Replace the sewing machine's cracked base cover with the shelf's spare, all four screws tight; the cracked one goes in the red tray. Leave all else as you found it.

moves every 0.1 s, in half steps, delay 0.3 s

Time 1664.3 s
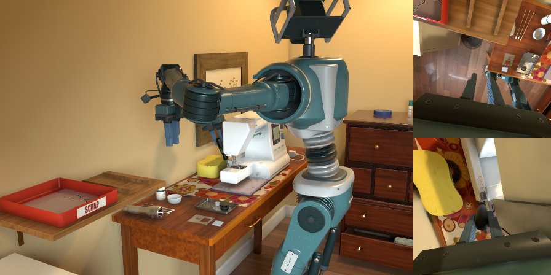C512 R512609731532595499573475436025e567543725 L470573573500600501547500588024e494531503

R502506498536604499500
R500506498536606499500e498496500
R502506500536604499500
R502506500536604501500
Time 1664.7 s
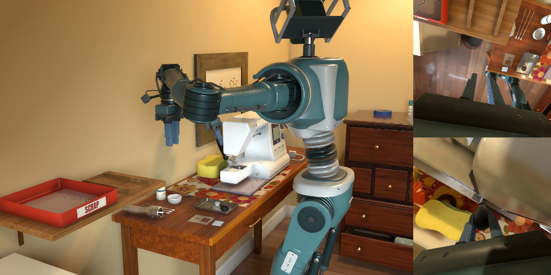C512 R512609731532595499504497400025e568544726 L470573573500600501547500588024e494531503

R502506500536604501500
R500506500536606499500
R500506500536606499500
R500506498536604499500
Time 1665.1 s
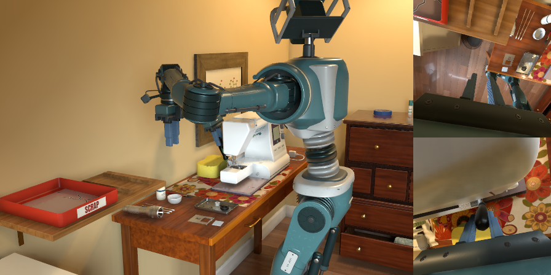C512 R512609730531595499433521429025e568543726 L470573573500600501547500588024e494531503

R500506500536604499500
R500506500536604499500
R500506502536606499500
R500506502536606499500
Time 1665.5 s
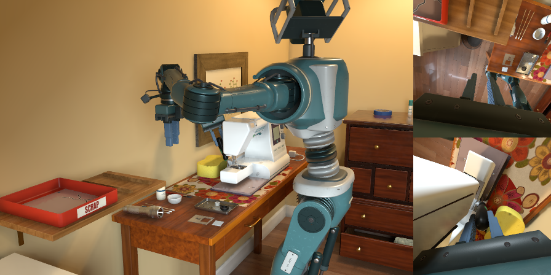C512 R512609730532595499405532493025e568543726 L470573573500600501547500588024e494531503

R500506502536604499500
R500506502536604499500
R500506502534598499500
R502502502522562500500
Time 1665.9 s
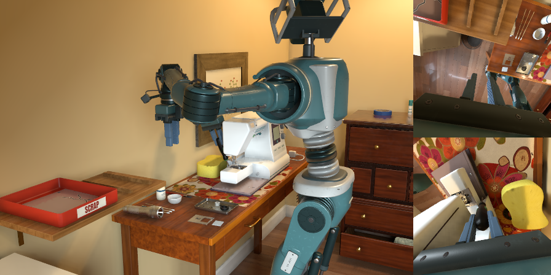C512 R511609730532595499432524569025e567544725 L470573573500600501547500588024e494531503

R502498500506514501500
R502496500486460501500
R500496500472418501500
R500498500466400501500
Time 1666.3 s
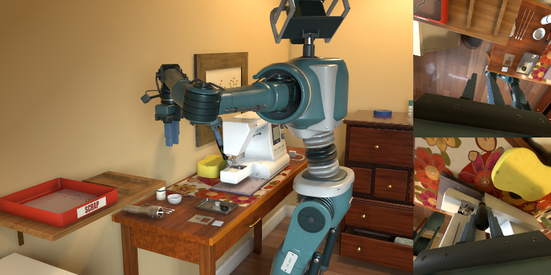C512 R511609730532595499478508597025e568544725 L470573573500600501547500588024e494531503

R500500498466396501500
R502500498466396501500
R502498500466396501500
R500498500464396499500
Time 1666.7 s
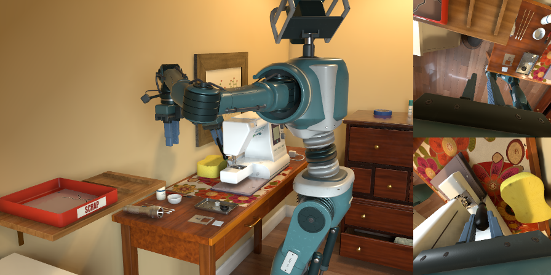C512 R511609730531595499422526557025e568544726 L470573573500600501547500588024e494531503

R500498500464396499500
R500498500466396501500
R502500502464396501500
R502500502464396501500
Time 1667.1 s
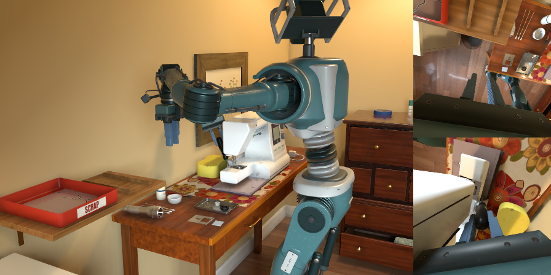C512 R512609730532595499407531478025e568544725 L470573573500600501547500588024e494531503

R500500502464396501500
R500500502466396501500
R500500502466396501500
R500498502466396501500
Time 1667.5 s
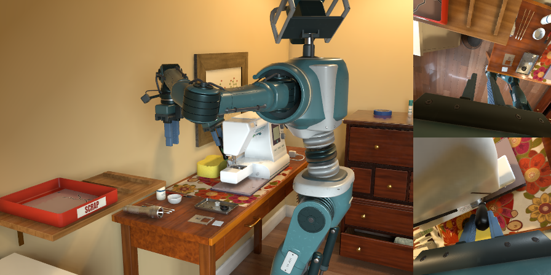C512 R512609730532595499452515413025e568544726 L470573573500600501547500588024e494531503

R500498502464396499500e494492499
R500500502464396499500
R498500500466396501500
R498502500466396501500
